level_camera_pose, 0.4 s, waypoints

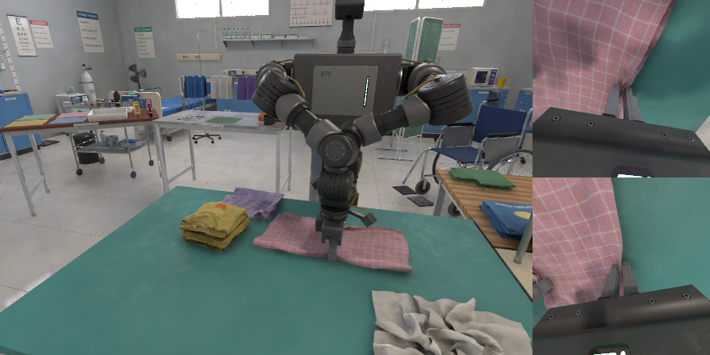R 176 483 654, 6 100 3, -32 5 -95, 8. L 224 484 802, -4 100 -3, 32 5 95, 9. Base. Camera 1277, 0 37 93, 100 0 0
R544621413506600503468505405008 L556621451496600497532505595009 B500500500

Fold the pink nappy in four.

R544621414506600504468506405003 L556621449496600497532504595004
